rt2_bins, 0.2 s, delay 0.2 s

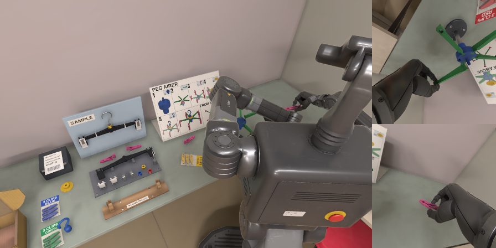R 574 -243 983, 23 27 -93, 95 12 27, 8, tips 16 30 124, 16 62 126, 7 44 67, -10 42 59, -22 41 54. L 508 -56 1000, 95 31 -2, -7 29 95, 0, tips 16 -36 124, 16 -56 125, 7 -45 63, -10 -43 56, -22 -42 51. Base. Camera -364 306 1709, 73 2 -68, 4 -100 1

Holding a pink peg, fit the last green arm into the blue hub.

0 128 128 128 128 128 128 255 128 128 128 128 128 128 128 128 128 128 128 128 128 128 128 128 128 126 132 126 125 255 128 128 128 128 128 128 128 128 128 128 128 128 128 128 128 128 128 128
